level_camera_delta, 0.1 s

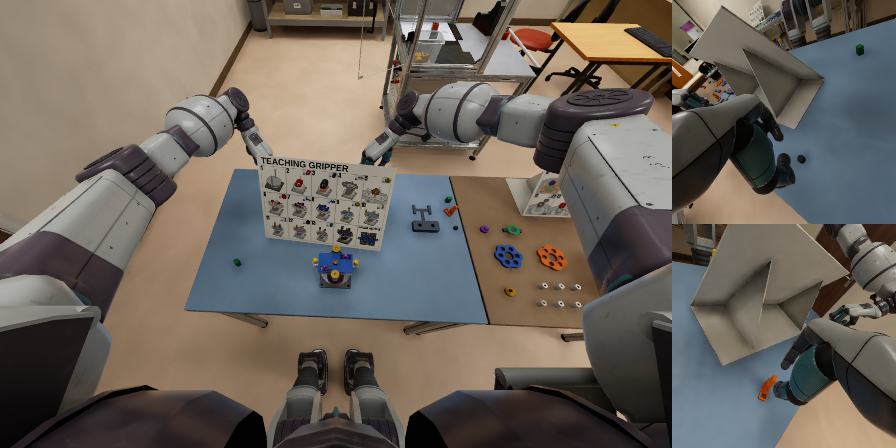R 140 659 606, -6 100 -6, -91 -8 -40, 13, tips 22 35 153, 23 82 155, 9 55 93. L -277 676 627, 1 100 0, -73 1 68, 13, tips 24 -35 133, 26 -82 135, 9 -54 93. Base. Head 0 60. Camera 747, 0 87 50, 100 0 0

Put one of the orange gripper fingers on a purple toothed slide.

R499510498501502500500t500500500i500500500m500500500 L500500500500500500499t500501500i500500500m500499500 B500500500
